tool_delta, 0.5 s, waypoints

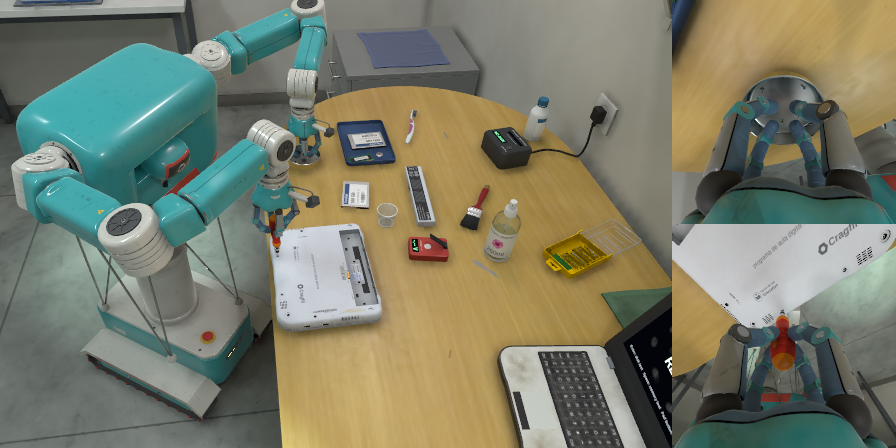R -104 798 815, -2 100 0, -94 -2 -34, 17, tips 0 -15 121, 14 0 122, 0 14 122, -16 0 122. L -64 899 1207, 0 100 0, 16 0 -99, 22, tips 0 17 123, 17 0 123, 0 -18 124, -17 0 123. Base. Camera 1674, 2 69 72, 100 -3 0

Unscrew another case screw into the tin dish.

R499500498499497597485t500525484i467509474m506466474r534509475 L500500500500500500499t500500500i500500500m500500500r500500500 B500500500
